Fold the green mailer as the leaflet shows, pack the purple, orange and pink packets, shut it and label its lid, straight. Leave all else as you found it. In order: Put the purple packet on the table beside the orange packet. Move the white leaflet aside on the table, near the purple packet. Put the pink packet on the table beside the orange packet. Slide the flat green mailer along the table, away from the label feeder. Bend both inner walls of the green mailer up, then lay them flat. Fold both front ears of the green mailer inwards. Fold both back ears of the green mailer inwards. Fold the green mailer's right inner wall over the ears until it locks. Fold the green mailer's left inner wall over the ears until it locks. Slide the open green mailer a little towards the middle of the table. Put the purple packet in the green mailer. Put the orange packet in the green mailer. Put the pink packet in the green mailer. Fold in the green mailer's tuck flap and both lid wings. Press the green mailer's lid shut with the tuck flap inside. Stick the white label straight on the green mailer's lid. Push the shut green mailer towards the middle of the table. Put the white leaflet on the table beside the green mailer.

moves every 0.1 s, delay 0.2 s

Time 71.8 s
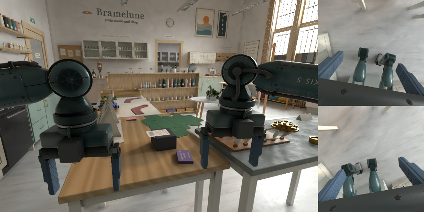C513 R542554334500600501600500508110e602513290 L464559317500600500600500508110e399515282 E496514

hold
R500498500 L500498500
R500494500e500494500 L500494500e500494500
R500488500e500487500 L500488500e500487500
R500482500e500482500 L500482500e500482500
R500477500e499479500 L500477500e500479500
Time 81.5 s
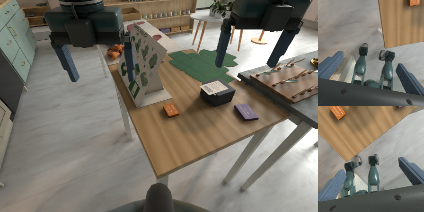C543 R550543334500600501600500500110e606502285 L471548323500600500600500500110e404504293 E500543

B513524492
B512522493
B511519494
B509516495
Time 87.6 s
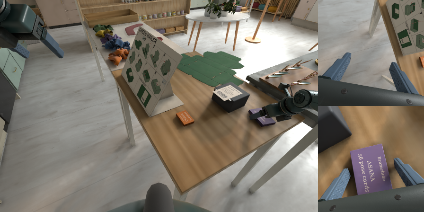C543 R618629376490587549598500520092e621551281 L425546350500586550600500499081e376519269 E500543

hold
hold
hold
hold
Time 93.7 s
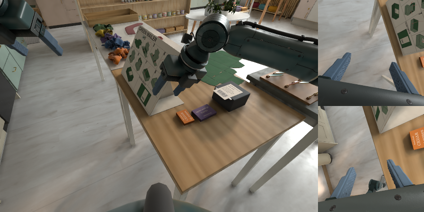C543 R504572347454587518584535542066e595539305 L425545350500586550600500499081e376519270 E500543

R468466471499463510500e471498512
R469466471499463510497e466497512
R470466471499463511500e460495512
R476472475499469509500e463496509
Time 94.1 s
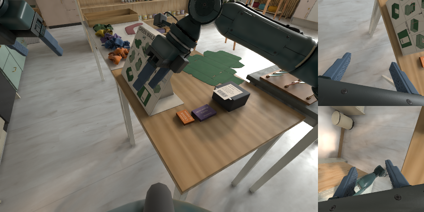C543 R489558334440579486542546578059e585540309 L425545350500586550600500499081e376519270 E500543

R487484487500484505500
hold
hold
hold
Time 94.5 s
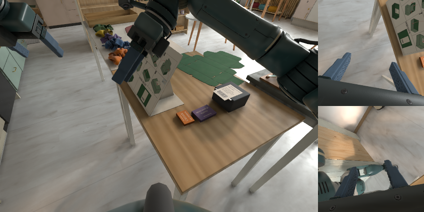C543 R480547324442571459501550587056e571539313 L425546350500586550600500499081e377519270 E500543

hold
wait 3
B501501500
B502504500
R499501501 B505509500
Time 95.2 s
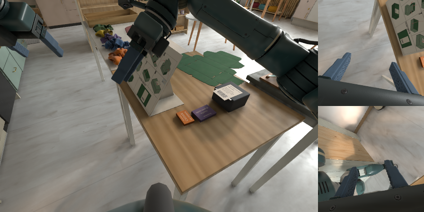C543 R479547324442571460501550587056e571539313 L425546350500586550600500499081e376519270 E500543

B508515500
B512520500
B514525500
B516528500
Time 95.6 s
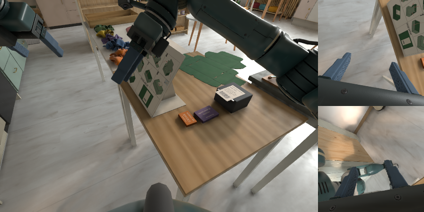C543 R479547324442571460501550587056e571539313 L425545350500586550600500499081e376519270 E500543

B517531500
B519533500
B520535501
B520536501
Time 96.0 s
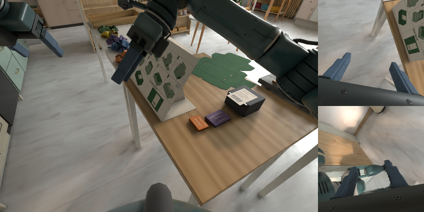C543 R479547324442571460501550587056e571539313 L425546350500586550600500499081e376519270 E500543

B520535500
B519534500
B518532500
B517530500
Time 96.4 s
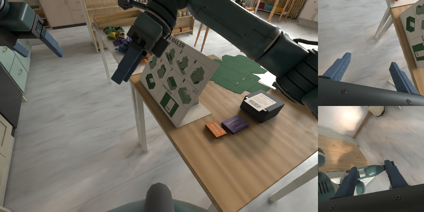C543 R479547324442571460501550587056e571539313 L425546350501586550600500499081e377519270 E500543

B515526500
B513522500
B510518500
B507513500
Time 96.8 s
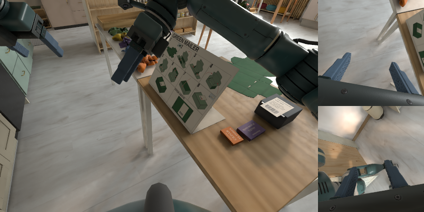C543 R479547324442571460501550587056e571539313 L425546350501586550600500499081e377519269 E500543

B504507500
B502503500
B503503496
B506505489
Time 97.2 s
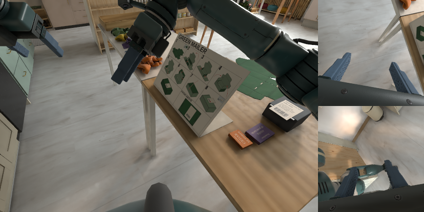C543 R479547324442571460501550587056e571539313 L425546350501586550600500499081e377519269 E500543

B510509481
R500500501 B515514474
B519518467
B522520461
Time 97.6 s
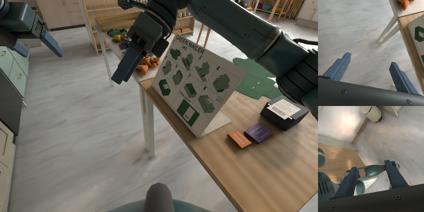C543 R479547324442571460501550587056e571539313 L425546350500586550600500499081e376519270 E500543

B526523455
B529525449
B532527444
B534529440
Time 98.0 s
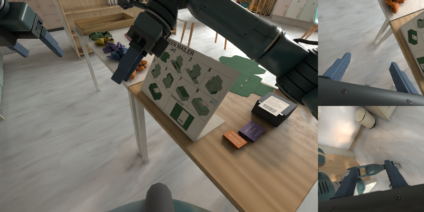C542 R479547324442571460501550587056e571539313 L425546350500586550600500499081e376519270 E500543

B536532437
B538533434
B540534431
B541534429
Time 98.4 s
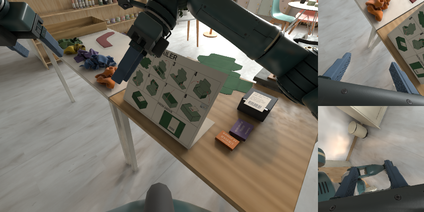C543 R479547324442571460501550587056e571539313 L425546350500586550600500499081e376519270 E500543

B542535428
B542535428
B542535428
B541534429
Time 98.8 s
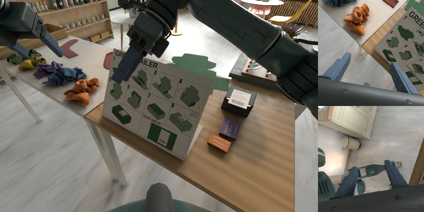C543 R479547324442571460501550587056e571539313 L425546350500586550600500499081e376519270 E500543

B539533432
B538533434
B536531437
B534529441
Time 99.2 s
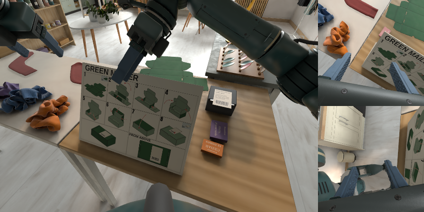C543 R479547324442571460501550587056e571539313 L425546350500586550600500499081e377519269 E500543

B531527446
B528525451
B524522456
B521518463
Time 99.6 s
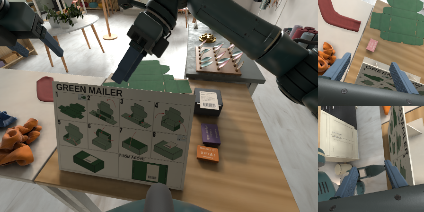C543 R479547324442571460501550587056e571539312 L425546350500587550600500499081e376519269 E500543

B517515469
B513513476
B509509483
B506505490
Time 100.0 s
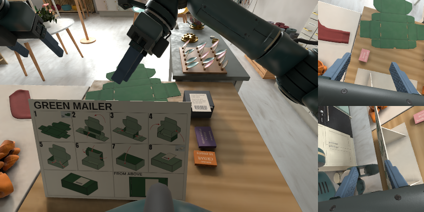C543 R479547324442571460501550587056e571539313 L425546350500586550600500499081e376519269 E500543

hold
hold
hold
hold
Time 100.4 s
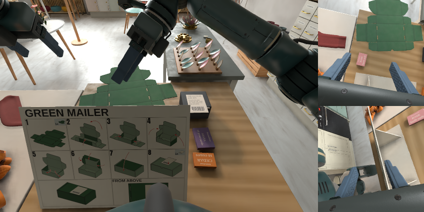C543 R479547324442571460501550587056e571539312 L425546350500586550600500499081e376519269 E500543

hold
hold
hold
R493522499500499500500
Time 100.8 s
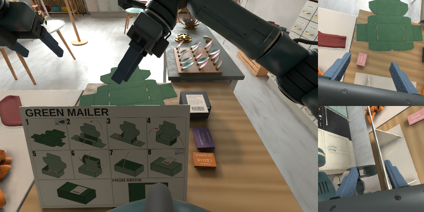C543 R479547324442571460501550587056e571539313 L425546350500586550600500499081e376519269 E500543

R485543497500498500496
R481550493
R480546490500499500488
R482535488e492515499
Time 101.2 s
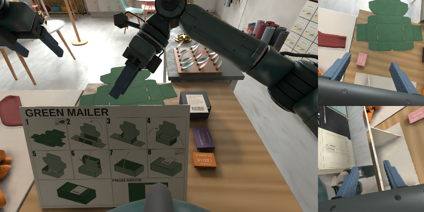C543 R475559323443571459499550587052e569544313 L425546350500586550600500499081e376519269 E500543

R485522489
R492510494
hold
hold
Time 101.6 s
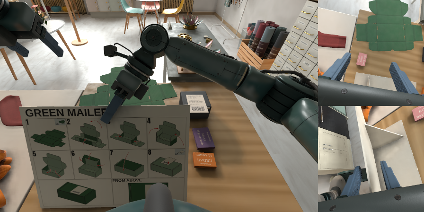C543 R468572319443571458499550587039e566552312 L425546350500586550600500499081e376519270 E500543

R500499500500500500460
hold
R500500500
hold
hold
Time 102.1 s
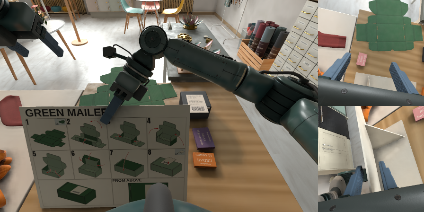C543 R468572319443571458499550587028e566552312 L425546350500586550600500499081e376519270 E500543

hold
hold
hold
hold
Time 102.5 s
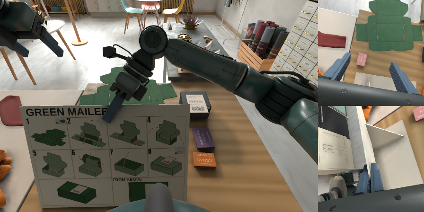C543 R468572319443571458498550587003e566552312 L425546350500586550600500499081e376519270 E500543

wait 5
R508486501
R518474500500501500500
R531477498500502500500
R542488497499503500500
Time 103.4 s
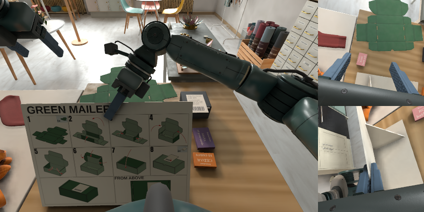C543 R470568319443571459499550587003e567551312 L425546350501586550600500499081e377519269 E500543

R546494496499504501500
R545496496499505501500e544502485
R545497496499506500500e544499482
R546497495499507500500e544500478
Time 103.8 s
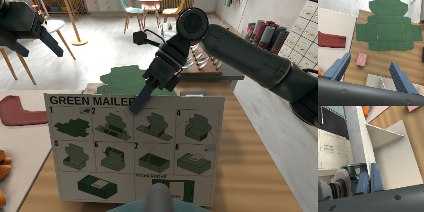C543 R488564317441571462504550587003e582550309 L425546350501586550600500499081e376519269 E500543

R546498495500508500500e543501474
R545498495500508500500e541500471
R544498495499509500500e539500468
R544498496499510500500e537499465
